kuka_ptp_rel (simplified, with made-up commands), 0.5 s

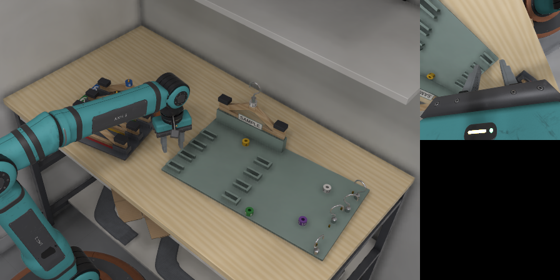R joints 22 -18 117 1 80 -71, 445 -150 151, 1 1 -100, -76 65 0, 42. Camera -612 -798 1376, 65 32 -69, 46 -89 3

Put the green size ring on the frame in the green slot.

PTP_REL {A1 13.46, A2 5.41, A3 -4.36, A4 0.09, A5 -1.07, A6 -13.47}
